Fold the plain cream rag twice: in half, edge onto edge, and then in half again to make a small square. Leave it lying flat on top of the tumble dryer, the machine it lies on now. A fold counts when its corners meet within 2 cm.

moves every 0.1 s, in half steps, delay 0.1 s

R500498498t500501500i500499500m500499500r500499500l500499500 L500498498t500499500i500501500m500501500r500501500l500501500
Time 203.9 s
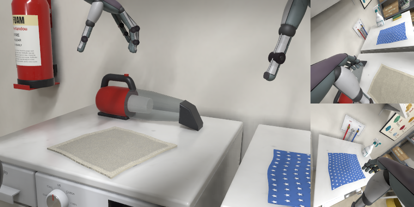C514 R561517362500600500594500535114t515476637i521609641m504609641r487610636l472611618e466476294 L473514444500600500406500465114t515524637i521391641m504391640r487390636l472389618e397477364

R475504509500494500500t500511502i500488500m500488500r500488500l501490503 L491504494500494500500t500489502i500512500m500512500r500512500l501510503
R438512528500488500500 L477512489500488500500
R405520543500480500500t500517502i500488500m500488500r500488500l500485501 L464520483500480500500t500483502i500512500m500512500r500512500l500515501
R390524550500478500500t500514500i500488500m500488500r500488500l500488500 L457526481500478500500t500486500i500512500m500512500r500512500l500512500
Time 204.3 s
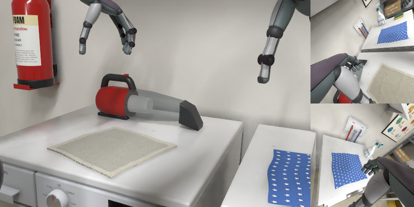C514 R553518366500600500591500541094t515488640i521597641m504598641r487598636l473599621e462475292 L470516443500600500409500459094t515512640i521403641m504403640r488402636l473401621e395477361

R389528553500476500500t500512500i500488500m500488500r500488500l500490499 L457530481500476500500t500488500i500512500m500512500r500512500l500510499
R389532553500476500500t500510500i500488500m500488500r500488500l500489500 L459534480500476500500t500490500i500512500m500512500r500512500l500511500
R390536552502476500500t500511500i500488500m500488500r500488500l500488500 L459536482502476500500t500489500i500512500m500512500r500512500l500512500
R390538552500478500500t500511500i500488500m500488500r500488500l500488500 L459540482502478500500t500489500i500512500m500512500r500512500l500512500
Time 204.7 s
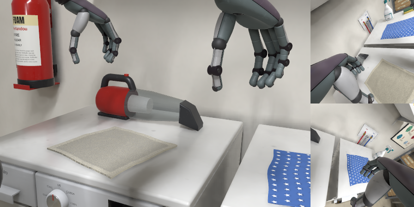C514 R534524376500600500585500553064t515503640i521582641m504583641r487583636l473583621e454475289 L463522440500600500415500447064t515497640i521418641m504418641r488417636l473417621e392479352

R392542552500478502500t500508500i500488500m500488500r500488500l500488500 L461542482500478500500t500492500i500512500m500512500r500512500l500512500
R394544551500478502500t500505500i500488500m500488500r500488500l500488500 L461546482500480500500t500495500i500512500m500512500r500512500l500512500
R400548548500480502500t500504500i500495500m500494500r500495500l500495500e478502492 L464548483500480500500t500496500i500505500m500506500r500506500l500505500
R407546544502482500500t500505500i500495500m500495500r500495500l500496500e490500490 L466550485500482502500t500495500i500505500m500505500r500505500l500504500
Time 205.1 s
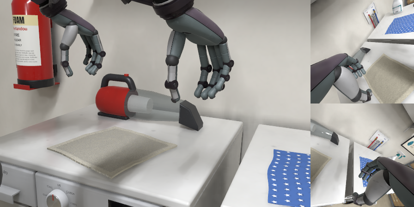C514 R515532385500600500577500564041t515512640i521568641m504568641r487569636l473570621e448475289 L456530437500600500423500436041t515488640i521432641m504432641r488432636l473430621e390480343

R415548541500484500500t500506500i500497500m500496500r500497500e494500493 L468550486500484502500t500494500i500503500m500503500r500503500l500502500
R420548538502484500500t500498500m500498500e498500498 L472550485500486502500t500502500m500502500
R424552537500486500500t500509498i500492498m500495499r500498500l500499500e502500502 L472552485500486500500t501491499i500508498m500505499
R428554534500486500500t500504499i500497499m500499499e507498505 L473556487500486500500t500496499i500503499m500501499
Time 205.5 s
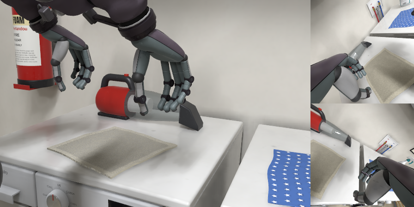C514 R501540392500600500571500571033t515516640i521564640m504565641r488566636l473568621e447475288 L451539435500600500429500429034t515485640i521436640m504435640r488434636l473432621e390481337

R429558534500486502500t501513498i500495498m500497499e510500508 L473560487500486500500t501487498i500505498m500503499
R431560533502486502500t500499501i500504501m500502501e509502512 L475564489500486500500t499501500i500496501m500499500
R435564530502488502500e508504517 L477568489500488500500m500499501
R439566529500490500500e507506521 L477570489500490500500t499505501
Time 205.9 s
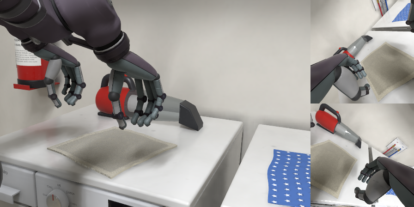C514 R489551398500600500565500576027t515522639i521563640m504564641r488565636l473568621e449476290 L446550434500600500435500424027t515479639i521437640m504436640r488435636l473432621e391481332

R452554523500492500500e504506520 L482556492500492500500
R472532512 L491534494
hold
hold
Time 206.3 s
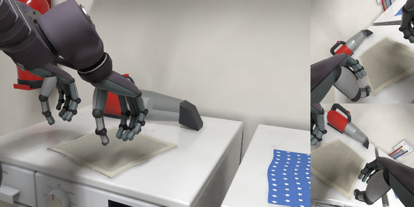C514 R482558401500600500562500578030t515520640i521564640m504565641r488565636l473568621e449476292 L444558433500600500438500422030t515481639i521436640m504436641r488435636l473432621e393481331

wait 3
L502496498
R502498498
hold
hold
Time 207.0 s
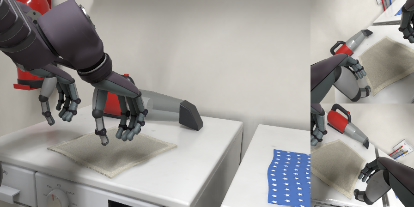C514 R482558401500600500562500578030t515520640i521564640m504565641r488565636l473568621e449476292 L444558433500600500438500422030t515481639i521436640m504436641r488435636l473432621e393481331

R502502498 L500502498
R499520496 L500520498
R499540494e496504509 L497540497
R496556493e499506513 L497556495
R497558495e503506514 L497558495
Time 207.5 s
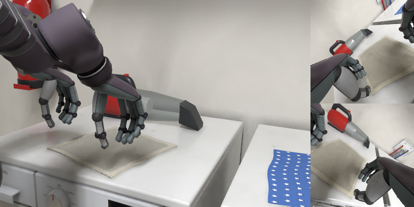C514 R482562401500600500562500578030t515520640i521564640m504565641r488565636l473568621e449477293 L443562432500600499438500422030t515481639i521436640m504436641r488435636l473432621e393480332

R497554495e503506514 L497552495
R499546496e501506514 L499544496
R500536498e499506513 L500536498e524484515
R500528498e499504513 L502528498e534482513
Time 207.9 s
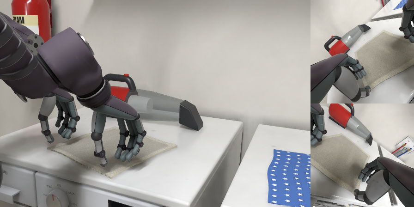C514 R482571400500600500562500578030t515520640i521564640m504565641r488565636l473568621e449478296 L443571432500600500438500422030t515481639i521436640m504436641r488435636l473432621e395479335

R502518498e500504508 L500518500e531484510
L502508498
hold
hold
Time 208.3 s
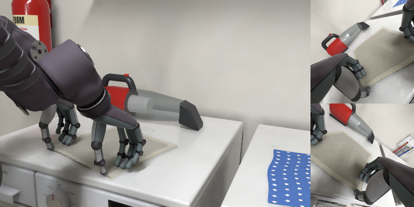C514 R481574400500600500562500578030t515520640i521564640m504565641r488565636l473568621e449478297 L443574432500600500438500422030t515481639i521436640m504436641r488435636l473432621e399477336

hold
R500502500m500500499 L500502500
R500504500e505500503 L500504498
Re507500503
R502504498 L502504498
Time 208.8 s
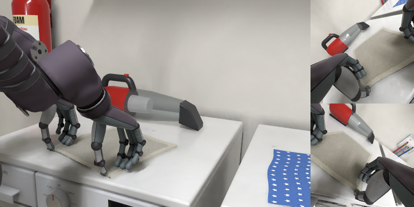C514 R481575401500600500562500579029t515520640i521564640m504565640r488565636l473568621e449478297 L443574432500600500438500422030t515481639i521436640m504436640r488435636l473432621e399477336

hold
Rm500500501 Lm500499500
Li500499501
Rt500505500i500496501m500496501r500495500l500495500 Lt500495500i500504500m500504500r500505500l500505500
Rm500495500
